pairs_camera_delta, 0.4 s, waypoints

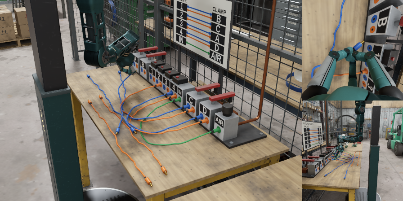R -107 -152 1876, 24 53 81, 96 -26 -11, 2, tips 0 -8 154, -10 -6 134, -7 4 149. Base. Camera 1605, -2 -90 -44

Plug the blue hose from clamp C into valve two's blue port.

position x=+33 y=+14 z=-22 rotation rx=+0.3 ry=+15.6 rz=+7.7 grip=-2 thumb thumb_x=+0 thumb_y=+12 thumb_z=-6 index index_x=+1 index_y=+1 index_z=+1 middle middle_x=+12 middle_y=-5 middle_z=-8 | base forward=+0 left=+0 turn_left=+0.0
